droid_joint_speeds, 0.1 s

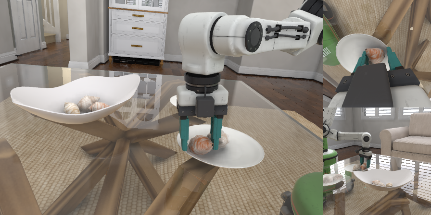R joints 106 31 -142 113 22 -93 -51, 587 -17 488, -10 0 -99, 99 0 -10, 55. Torso joints 285. Camera 700 427 731, -5 -93 -35, -100 3 8

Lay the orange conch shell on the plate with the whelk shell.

[-0.01, 0.02, 0.04, 0.17, 0.03, -0.15, 0.04, 0.42, 0.000]
